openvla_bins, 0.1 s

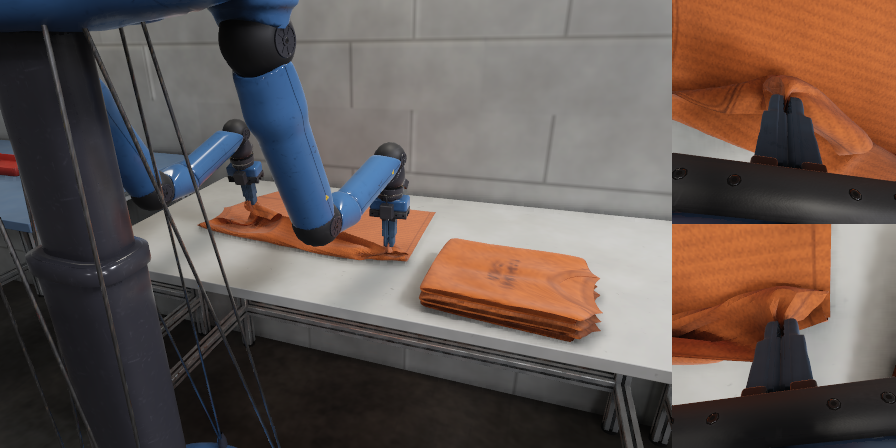R 140 43 1260, 4 92 40, 95 9 -30, 4. L -259 -75 1476, 9 81 58, 97 7 -25, 5. Base. Camera 599, -3 -92 -40

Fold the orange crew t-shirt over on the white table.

129 130 129 125 127 129 16 131 131 135 126 127 128 0 128 128 128
